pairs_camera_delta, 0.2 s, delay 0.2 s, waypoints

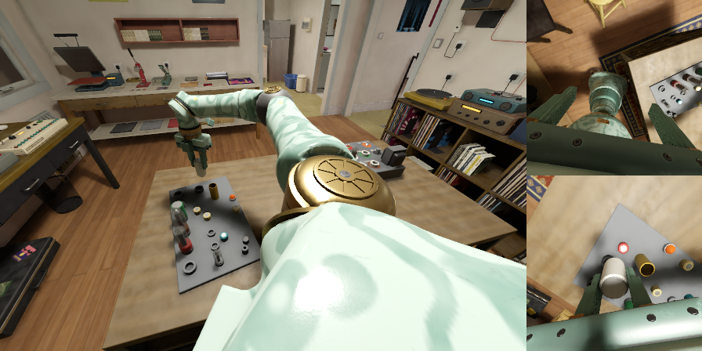R -234 -41 706, -1 78 63, 94 22 -25, 35. L -345 120 123, 0 78 63, 31 -60 74, 110. Base. Head -72 39. Camera 547, 0 -78 -63

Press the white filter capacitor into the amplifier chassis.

R: position x=+60 y=-59 z=-22 rotation rx=-0.3 ry=+0.2 rz=-0.2 grip=-35 | L: position x=+1 y=+0 z=+0 rotation rx=-0.2 ry=+0.0 rz=-0.1 | base forward=+0 left=+0 turn_left=+0.0
